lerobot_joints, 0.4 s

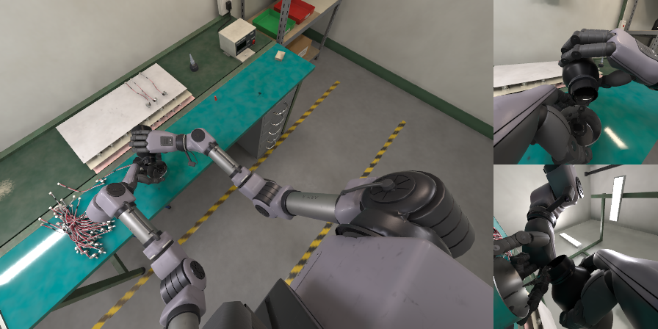R joints 25 -10 80 74 -45 -99, 682 4 151, 76 45 -47, 13 61 78, 58, tips 15 9 124, 24 81 125, 5 83 125, -14 83 122, -36 83 110. L joints 30 -10 76 31 -74 1, 617 36 73, -17 -61 -78, -96 26 0, 69, tips 15 -8 124, 25 -95 126, 5 -90 125, -12 -43 56, -28 -40 50. Torso joints 413. Base. Camera 198 -41 740, 25 -27 -93, -73 -68 0
{"right_j1.pos": 24.5, "right_j2.pos": -9.9, "right_j3.pos": 79.8, "right_j4.pos": 74.0, "right_j5.pos": -44.9, "right_j6.pos": -99.3, "right_grip.pos": 60, "right_thumb_x.pos": 15.0, "right_thumb_y.pos": 9.0, "right_thumb_z.pos": 124.4, "right_index_x.pos": 23.6, "right_index_y.pos": 80.7, "right_index_z.pos": 125.1, "right_middle_x.pos": 5.0, "right_middle_y.pos": 82.9, "right_middle_z.pos": 125.2, "right_ring_x.pos": -14.0, "right_ring_y.pos": 83.0, "right_ring_z.pos": 122.0, "right_little_x.pos": -35.7, "right_little_y.pos": 83.4, "right_little_z.pos": 109.8, "left_j1.pos": 29.8, "left_j2.pos": -10.0, "left_j3.pos": 76.5, "left_j4.pos": 31.5, "left_j5.pos": -73.8, "left_j6.pos": 0.8, "left_grip.pos": 72, "left_thumb_x.pos": 15.0, "left_thumb_y.pos": -8.4, "left_thumb_z.pos": 124.4, "left_index_x.pos": 24.9, "left_index_y.pos": -95.0, "left_index_z.pos": 126.4, "left_middle_x.pos": 5.0, "left_middle_y.pos": -89.6, "left_middle_z.pos": 125.3, "left_ring_x.pos": -11.8, "left_ring_y.pos": -42.6, "left_ring_z.pos": 55.9, "left_little_x.pos": -27.8, "left_little_y.pos": -40.4, "left_little_z.pos": 50.4, "t1.pos": 412.6, "forward.pos": 0.0, "left.pos": 0.0, "turn_left.pos": 0.0}

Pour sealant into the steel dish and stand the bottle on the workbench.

{"right_j1.pos": 24.6, "right_j2.pos": -9.9, "right_j3.pos": 79.8, "right_j4.pos": 74.0, "right_j5.pos": -44.9, "right_j6.pos": -99.3, "right_grip.pos": 45, "right_thumb_x.pos": 16.1, "right_thumb_y.pos": 32.8, "right_thumb_z.pos": 121.5, "right_index_x.pos": 22.5, "right_index_y.pos": 69.5, "right_index_z.pos": 123.7, "right_middle_x.pos": 5.0, "right_middle_y.pos": 75.1, "right_middle_z.pos": 124.0, "right_ring_x.pos": -14.0, "right_ring_y.pos": 79.4, "right_ring_z.pos": 121.0, "right_little_x.pos": -35.3, "right_little_y.pos": 83.4, "right_little_z.pos": 109.8, "left_j1.pos": 29.8, "left_j2.pos": -10.0, "left_j3.pos": 76.4, "left_j4.pos": 31.5, "left_j5.pos": -73.8, "left_j6.pos": 0.8, "left_grip.pos": 56, "left_thumb_x.pos": 16.3, "left_thumb_y.pos": -29.1, "left_thumb_z.pos": 122.4, "left_index_x.pos": 26.8, "left_index_y.pos": -91.1, "left_index_z.pos": 127.1, "left_middle_x.pos": 4.0, "left_middle_y.pos": -74.3, "left_middle_z.pos": 123.2, "left_ring_x.pos": -11.6, "left_ring_y.pos": -42.3, "left_ring_z.pos": 56.2, "left_little_x.pos": -27.5, "left_little_y.pos": -40.1, "left_little_z.pos": 50.7, "t1.pos": 412.7, "forward.pos": 0.0, "left.pos": 0.2, "turn_left.pos": 0.0}
